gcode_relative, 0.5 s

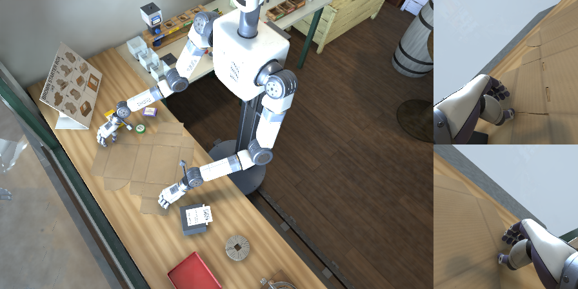R 662 -355 820, 21 -1 -98, 98 -2 21, 30, tips 14 25 124, 21 70 125, 4 70 125, -12 71 122, -27 72 109. L 596 119 820, 21 -5 -98, -94 25 -21, 30, tips 16 -25 124, 21 -70 126, 4 -70 125, -12 -71 122, -27 -72 109. Base. Camera 759 661 2244, -33 -39 -86, -77 63 2

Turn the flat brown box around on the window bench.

T1 G91 G1 X-8.7 Y37.6 Z0.7 A0.3 B0.3 C1.1 S34.0
T1 M100 (thumb) 0.0 -1.1 0.1
T2 G91 G1 X-89.0 Y18.0 Z0.4 A0.0 B0.1 C1.7 S34.9
T2 M100 (thumb) -0.8 1.0 -0.8
